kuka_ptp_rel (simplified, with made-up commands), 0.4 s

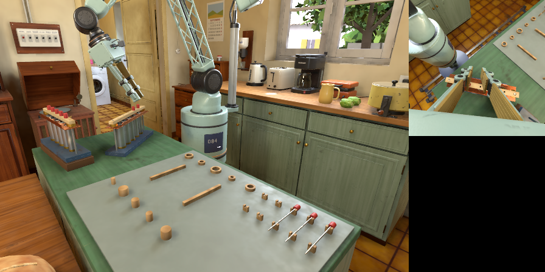R joints 78 20 118 17 69 -143, 222 -442 230, 18 46 -87, 83 -54 -12, 28. Torso joints 38. Base. Camera 1318 -637 426, -85 41 -34, 44 90 0

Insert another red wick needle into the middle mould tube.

PTP_REL {A1 -12.61, A2 1.25, A3 -1.32, A4 -6.38, A5 -1.08, A6 12.26}
